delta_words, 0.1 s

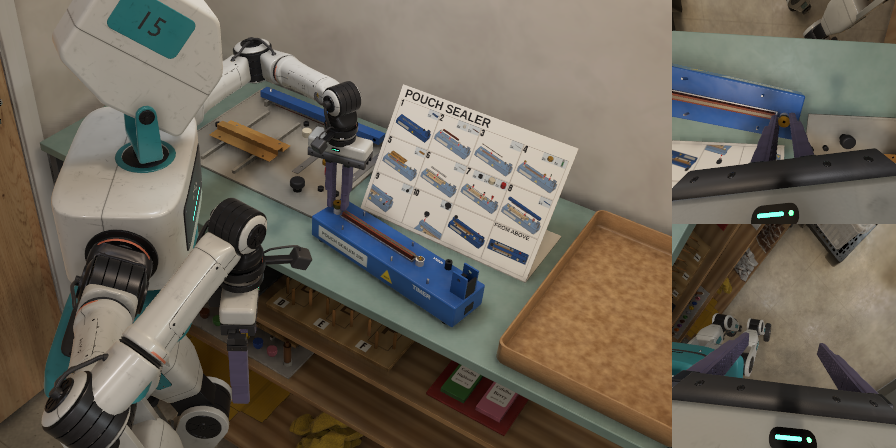R -105 985 881, 0 100 0, 0 0 -100, 128. L 42 1157 1497, 0 100 0, -92 0 40, 20. Base. Camera 1250, 2 63 77, 100 -3 0

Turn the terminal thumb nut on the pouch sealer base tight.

R right 0 L right 0 cw 26 close 6 B500500500
